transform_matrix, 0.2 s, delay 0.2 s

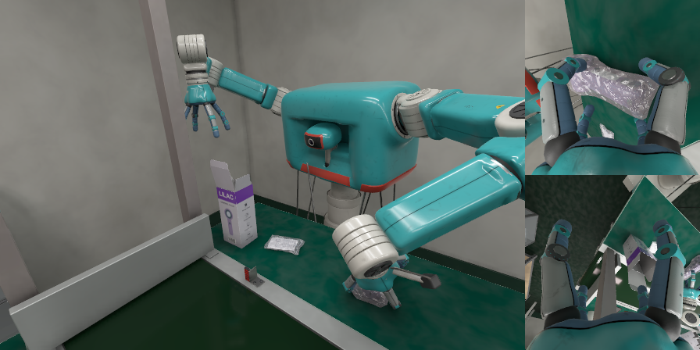R 467 -130 301, 0 0 -100, 0 100 0, 126, tips 0 -73 123, 72 0 123, 0 72 123, -72 0 123. L 348 357 37, -61 -24 -75, 25 85 -47, 92, tips 0 53 123, 52 0 123, 0 -52 123, -52 0 123. Base. Camera 768 594 435, -52 -78 -35, -81 58 -7
right matrix: -1.000 -0.001 -0.002 0.467 -0.001 1.000 0.000 -0.130 0.002 0.000 -1.000 0.301; gripper: 0.126; thumb: 0.000 -0.073 0.123; index: 0.072 0.000 0.123; middle: 0.000 0.072 0.123; ring: -0.072 0.000 0.123
left matrix: -0.750 0.245 -0.614 0.348 0.471 0.850 -0.237 0.357 0.463 -0.467 -0.753 0.037; gripper: 0.092; thumb: 0.000 0.053 0.123; index: 0.052 0.000 0.123; middle: 0.000 -0.052 0.123; ring: -0.052 0.000 0.123
base: 0.000 0.000 0.000

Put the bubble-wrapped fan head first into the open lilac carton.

right matrix: -1.000 -0.001 -0.001 0.467 -0.001 1.000 0.000 -0.130 0.001 0.000 -1.000 0.301
left matrix: -0.750 0.245 -0.614 0.348 0.471 0.850 -0.237 0.357 0.464 -0.467 -0.753 0.038; gripper: 0.080; thumb: 0.000 0.048 0.123; index: 0.045 0.000 0.123; middle: 0.000 -0.045 0.123; ring: -0.044 0.000 0.123
